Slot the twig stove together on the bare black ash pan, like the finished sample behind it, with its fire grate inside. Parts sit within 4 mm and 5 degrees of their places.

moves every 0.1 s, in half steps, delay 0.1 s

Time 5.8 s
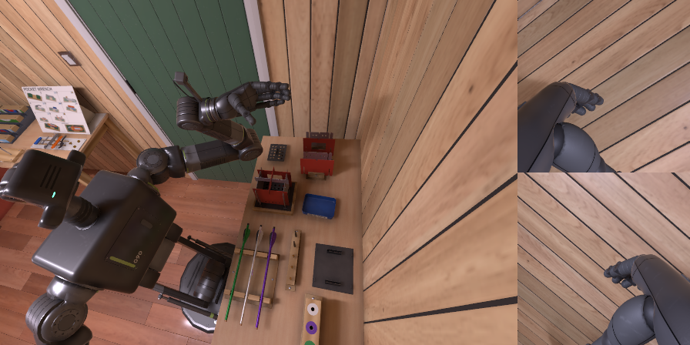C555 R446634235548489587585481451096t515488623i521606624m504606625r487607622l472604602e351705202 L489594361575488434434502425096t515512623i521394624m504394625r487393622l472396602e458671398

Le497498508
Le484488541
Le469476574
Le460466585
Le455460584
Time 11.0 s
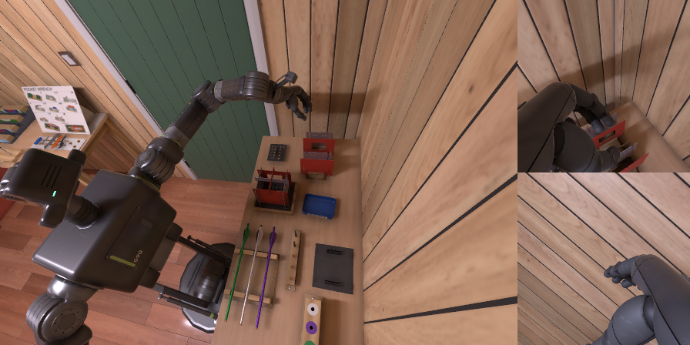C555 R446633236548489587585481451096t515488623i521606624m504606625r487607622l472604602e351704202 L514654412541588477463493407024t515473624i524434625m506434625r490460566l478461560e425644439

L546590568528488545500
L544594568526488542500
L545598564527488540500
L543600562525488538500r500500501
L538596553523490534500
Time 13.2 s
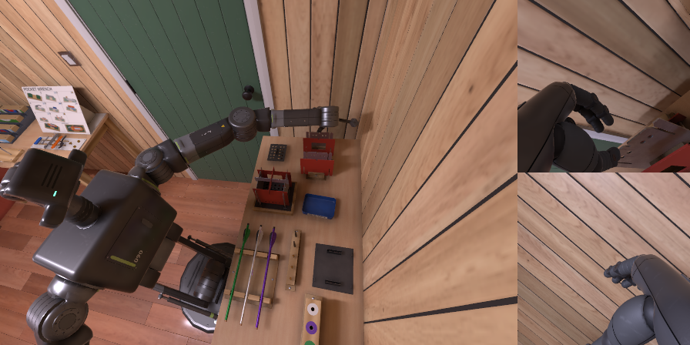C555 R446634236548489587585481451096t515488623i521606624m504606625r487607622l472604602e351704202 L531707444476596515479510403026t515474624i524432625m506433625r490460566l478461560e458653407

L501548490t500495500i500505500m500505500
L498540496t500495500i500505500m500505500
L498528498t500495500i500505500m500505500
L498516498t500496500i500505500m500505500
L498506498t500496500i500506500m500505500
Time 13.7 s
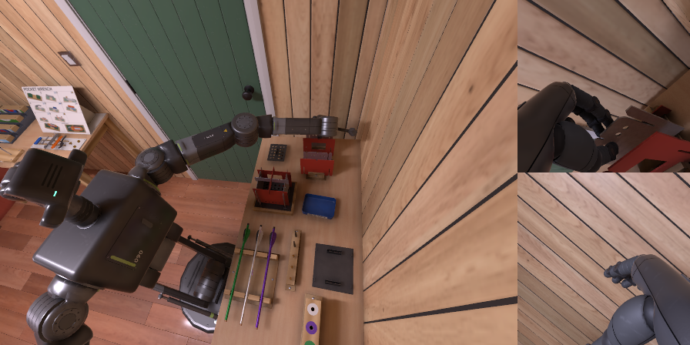C555 R446634236548489587585481451096t515488623i521606624m504606625r487607622l472604602e351704202 L531718442477596515478510403011t515467624i524440626m506441626r490460566l478461560e458658405

Lt500495500i500506500m500505500
Lt500495500i500506500m500505500
Lt500495500i500505500m500505500
Lt500498500m500501500
Lt501491497i498504498m500504498r500500499l501500499
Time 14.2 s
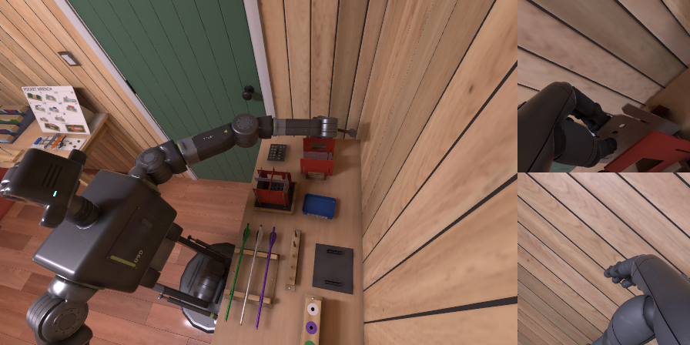C555 R446634236548489587585481451096t515488623i521606624m504606625r487607622l472604602e351704202 L531718442477596515478510403000t515462625i524447626m506447626r490460566l478461560e459659404

Lt502482493i497508496m499507495r500500497l501500497
Lt502477490i497511495m499510494
L498496500m499510494r500500497
L498494500i497512495m500511494r500500497l500500498
L498484500l500500498
L498472500r500500497l500499498e497480508
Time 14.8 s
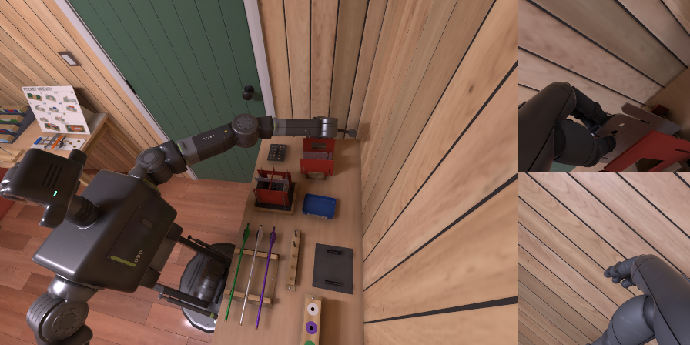C555 R446634236548489587585481451096t515488623i521606624m504606625r487607622l472604602e351704202 L531718442477596515478510403000t515459624i524448626m506448625r490460562l479461556e459659404

L498458500r500500497l501499498
L496450498
L496464498m497511494r500499497l500499498
hold
hold
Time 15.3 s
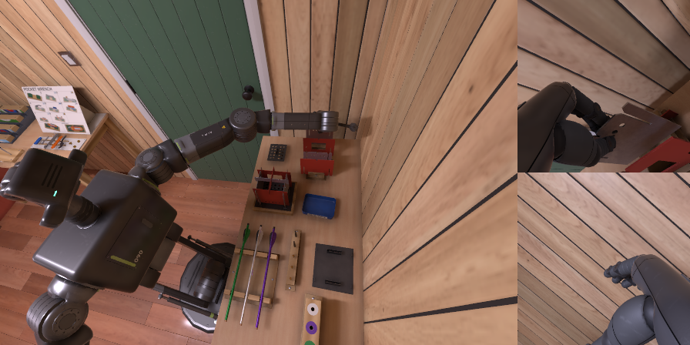C555 R446633236548489587585481451096t515488623i521606624m504606625r487607622l472604602e351704202 L531710442477596515478510403000t515459624i523448626m507448625r491460559l479459553e458654407

Lr499499499l500499498
hold
hold
L496494498r500499499
hold
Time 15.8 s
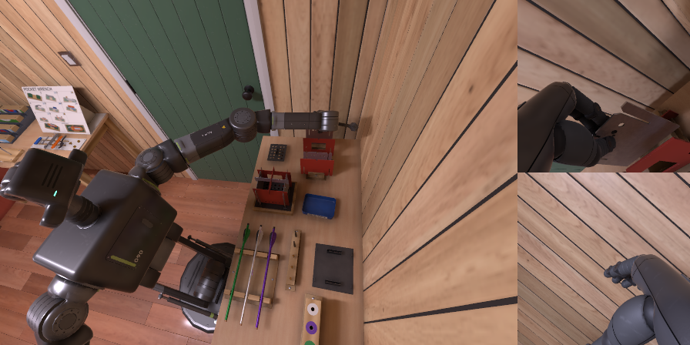C555 R446634236548489587585481451096t515488623i521606624m504606625r487607622l472604602e351704202 L531710442477596515478510403000t515459624i523448626m504448625r490458557l478458551e458654407

hold
hold
L496468498t502482493i498510496m501509496r500499500
L496436498t501485494i499509496m501508496
L498404498t501487495i499508497m501507497
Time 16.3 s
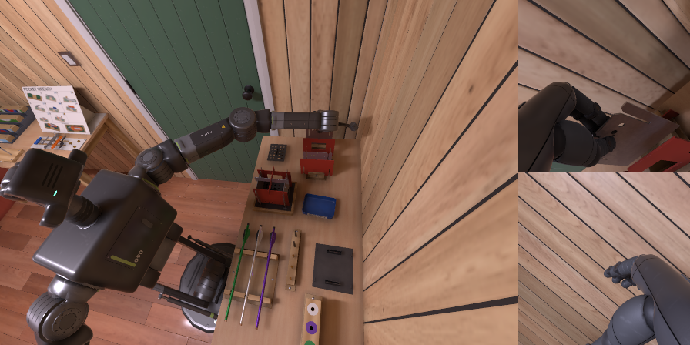C555 R446634236548489587585481451096t515488623i521606624m504606625r487607622l472604602e351704202 L531709442477596515478510403000t515459624i523448626m505448625r490457556l478458550e457653407

L496388498500502500500t500488495
L497388490500508500500t500488496i498506498m500506497
L496402476500516500500t500489496e488454517
L496426451500532500500
L494450429500548500500i499506498
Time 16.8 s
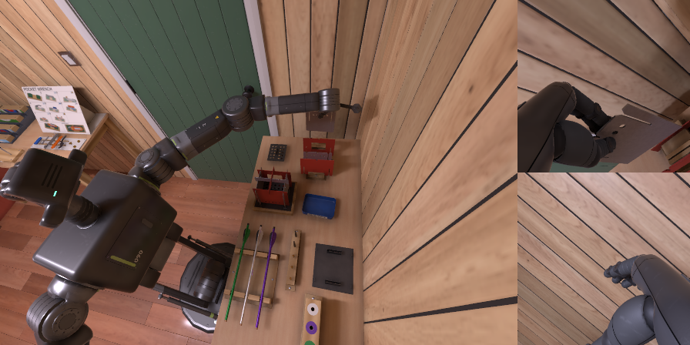C555 R446634236548489587585481451096t515488623i521606624m504606625r487607622l472604602e351705202 L531684440478596516473510404000t515460624i523448626m507448626r490457556l478458550e455642411

L493472417500556500500t501489496
L492484413500560500500i499505498
L494494413498560500500
L494500413498558500500t500490496m499505497
L494504411498560500500
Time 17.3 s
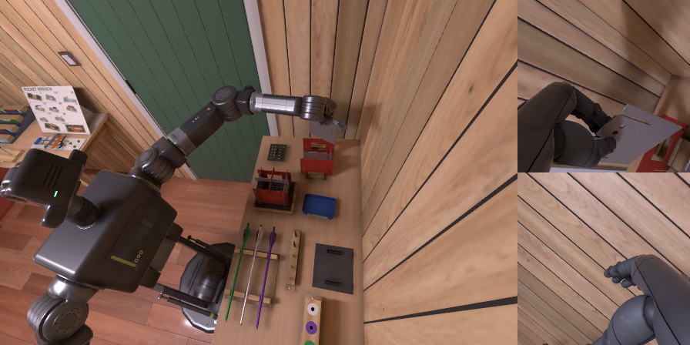C555 R446633236548489587585481451096t515488623i521606624m504606625r487607622l472604602e352705201 L531677420489596525431510428000t515460624i524448626m507448626r490457556l478458550e446641422

L494506413498560500500e482502519
L494508413498560500500e482498517
L493508415498560500500
L493512415498560500500
L495514415498560498500
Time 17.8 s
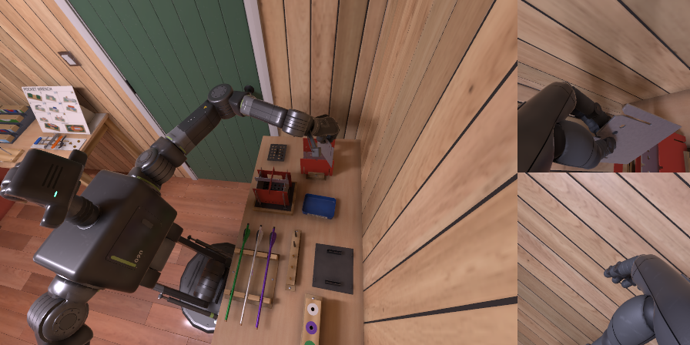C555 R446634236548489587585481451096t515488623i521606624m504606625r487607622l472604602e352705201 L530679398503596527404510474000t515461624i524448626m507448625r490457556l478458550e442641426

L495516415498560498500
L495516415498560500500
L495518417498560500500
L495520417498560500500
L495520415498560500500
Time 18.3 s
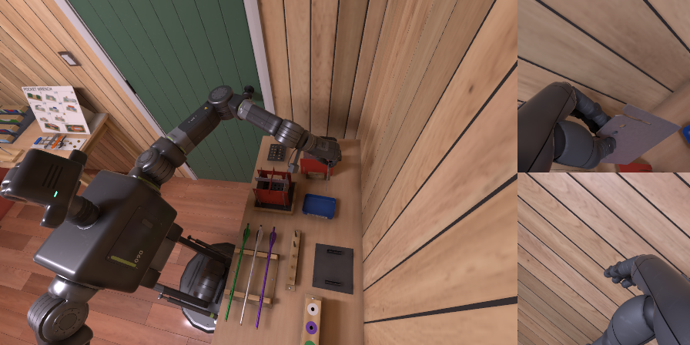C555 R446633236548489587585481451096t515488623i521606624m504606625r487607622l472604602e352705201 L530684376516596521404510527000t515461624i524448626m507448625r490457556l478458550e442644427

L495520415498560498500e518502483
L495524417498560498500t501490497e522502480
L495526417498560500500e524502476
L497528417500560500500
L497526417498560498500
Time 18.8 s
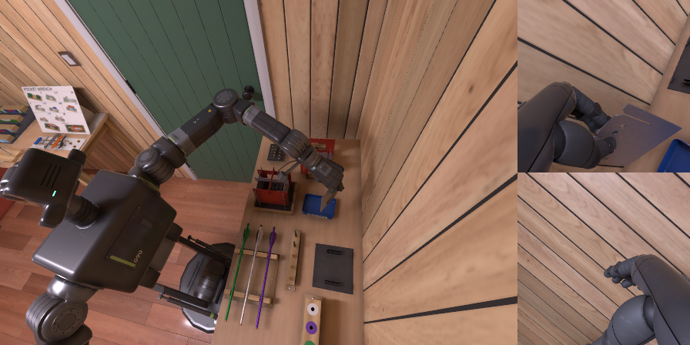C555 R446634236548489587585481451096t515488623i521606624m504606625r487607622l472604602e351704202 L529691354525596509432511572000t515461624i524448626m507448625r490457556l478458550e446645423

L497530417498560500500
L497532417498560500500
L497536417500560498500
L497538419500560498500
L497544421500558498500
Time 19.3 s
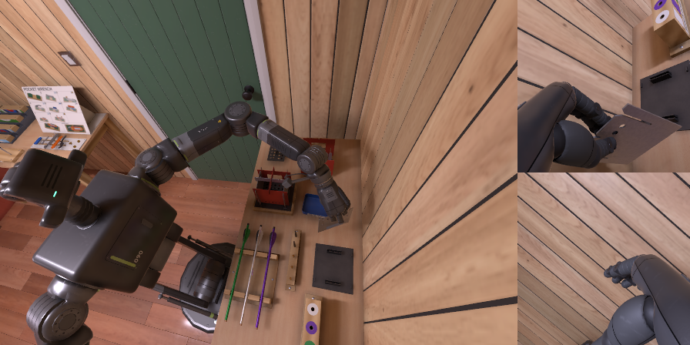C555 R446634236548489587585481451096t515488623i521606624m504606625r487607622l472604602e351704202 L530700332526596494478511597000t515461624i524448626m507448625r490457556l478458550e456651409

L496546429498552498500
L496546449498538498500
L496542472500524500500
L497524490
hold
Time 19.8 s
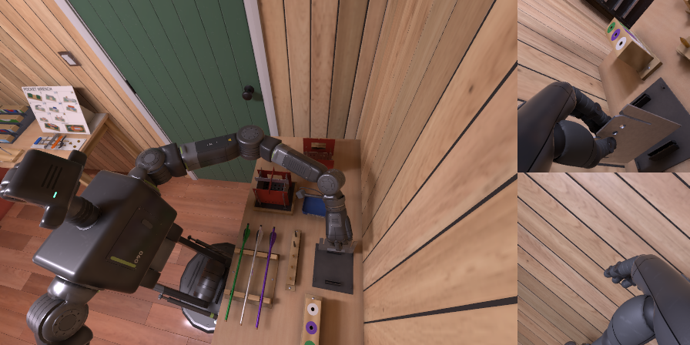C555 R446634235548489587585481451096t515488623i521606624m504606625r487607622l472604602e351704202 L529712316522596484518512598000t515461624i524448626m507448625r490457556l478458550e464662391

L498496502
hold
hold
hold
L500498502
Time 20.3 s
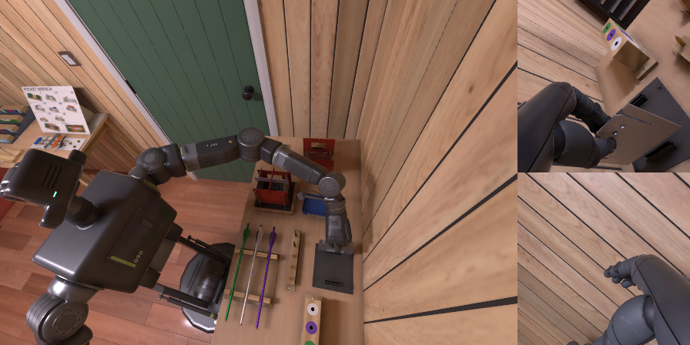C555 R446634235548489587585481451096t515488623i521606624m504606625r487607622l472604602e351704202 L529714316522596484519512598000t515461624i524448626m507448625r490457556l478458550e464662390

hold
L500496502
hold
hold
L498496502
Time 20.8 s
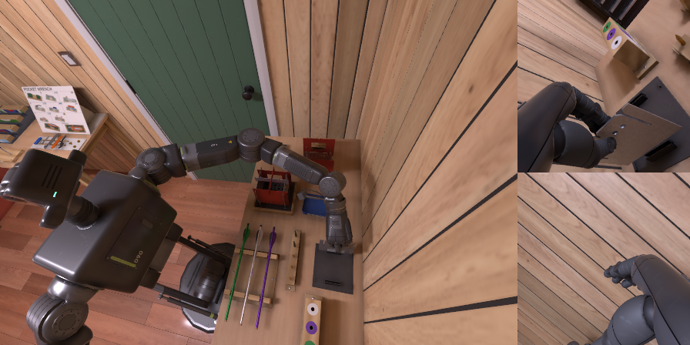C555 R446634235548489587585481451096t515488623i521606624m504606625r487607622l472604602e351704202 L530714316522596484519512598000t515461624i524448626m507448625r490457556l478458550e464662390

L498496504500502500500
L495494508500506504500
L493496507501506506500
L496502504
L500510500e503496492
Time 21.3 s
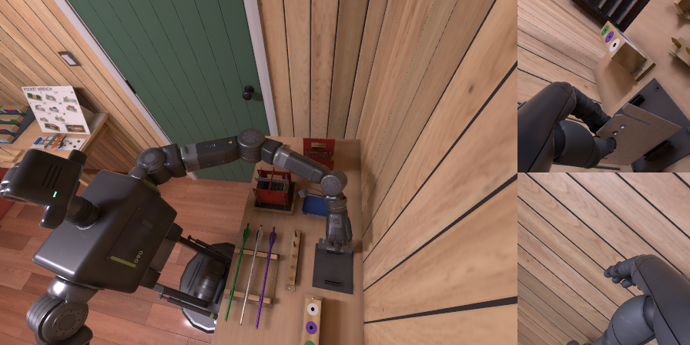C555 R446634235548489587585481451096t515488623i521606624m504606625r487607622l472604602e351704202 L529714317519597484521512597000t515461624i524448626m507448625r490457556l478458550e464662389

L502516498500500504500
L502516498502500504500
L502516498502500504500
L504510498502500502500
L508504499502500500500
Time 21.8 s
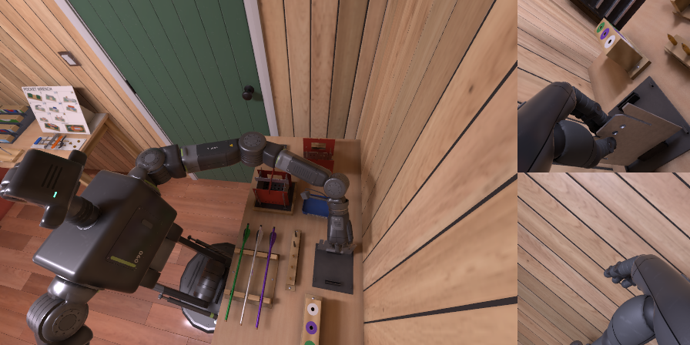C555 R446634235548489587585481451096t515488623i521606624m504606625r487607622l472604602e351704202 L530718316516597485521512597000t515461624i524448626m507448625r490457556l478458550e465663385

L506500499502500496500
L500500498501500494500
L494506501499498492500
L488510505499500490500
L488510505499500490500
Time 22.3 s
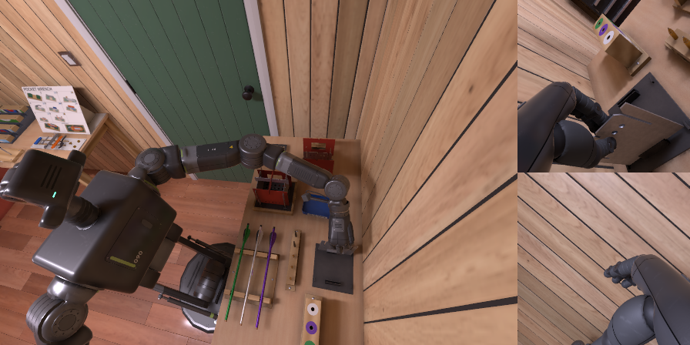C555 R446634235548489587585481451096t515488623i521606624m504606625r487607622l472604602e351704202 L531719316519597485521510597000t515461624i524448626m507448625r490457556l478458550e465664385

hold
hold
hold
Lt501492498i499503499m499503499
Lt500497500i500501500m500501500
L500500502t500501500i500499500m500499500
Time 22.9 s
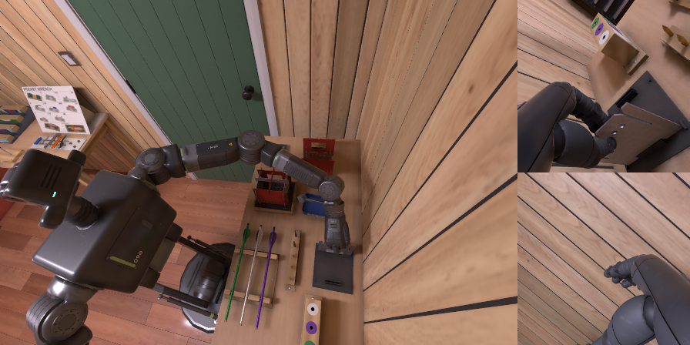C555 R446634235548489587585481451096t515488623i521606624m504606625r487607622l472604602e351704202 L529720316524596485522510597000t515461624i524448626m506448625r490457556l478458550e464664389

Lt500501500i500499500
L500498502t500502499i500498499m500498499
L498494500t500502500i500497500m500497500
L498472502t500506500i500493500m500493500r500501501l500501501
L497450508t500511500i500488500m500489500r500500503l501503503
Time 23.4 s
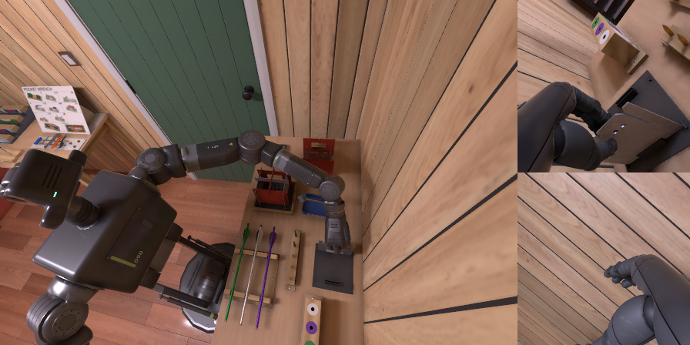C555 R446634235548489587585481451096t515488623i521606624m504606625r487607622l472604602e351705202 L530720316523596485522510597004t515464624i524445625m506445625r490457556l478458551e464664389

L497438534498500498500t500509500i500489500m500489500r500501504l500501504
L496442564498500496500r500503504l501502504
L494454592499500492500r500502505l500501505e473476576
L495462608497500490500r500501505e467480581
L494472618497500492500l500500503e459488581
